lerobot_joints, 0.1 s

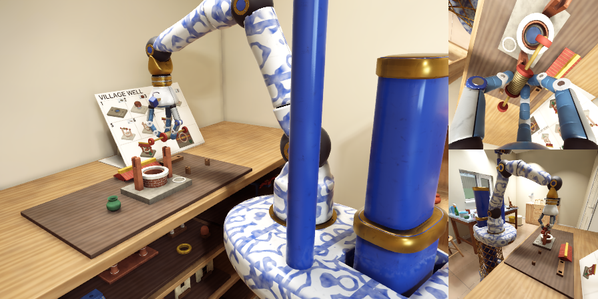R joints -11 19 5 93 -2 68 2, 501 118 1025, -1 -1 -100, 97 26 -1, 20, tips 0 -27 146, 13 9 143, -7 9 144. Torso joints 499. Base. Camera -414 589 1287, 76 -58 -30, -61 -79 -3
{"j1.pos": -11.2, "j2.pos": 19.4, "j3.pos": 5.0, "j4.pos": 92.9, "j5.pos": -2.0, "j6.pos": 68.2, "j7.pos": 1.7, "grip.pos": 14, "thumb_x.pos": 0.0, "thumb_y.pos": -26.7, "thumb_z.pos": 146.1, "index_x.pos": 13.2, "index_y.pos": 9.0, "index_z.pos": 143.1, "middle_x.pos": -7.5, "middle_y.pos": 8.6, "middle_z.pos": 144.0, "t1.pos": 499.1, "forward.pos": 0.0, "left.pos": 0.0, "turn_left.pos": 0.0}

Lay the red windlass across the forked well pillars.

{"j1.pos": -16.2, "j2.pos": 20.2, "j3.pos": 6.5, "j4.pos": 93.1, "j5.pos": -2.6, "j6.pos": 67.3, "j7.pos": 8.8, "grip.pos": 4, "thumb_x.pos": 0.0, "thumb_y.pos": -17.7, "thumb_z.pos": 143.1, "index_x.pos": 11.5, "index_y.pos": 7.3, "index_z.pos": 142.4, "middle_x.pos": -5.5, "middle_y.pos": 0.6, "middle_z.pos": 141.9, "t1.pos": 499.2, "forward.pos": 0.0, "left.pos": 0.0, "turn_left.pos": 0.0}
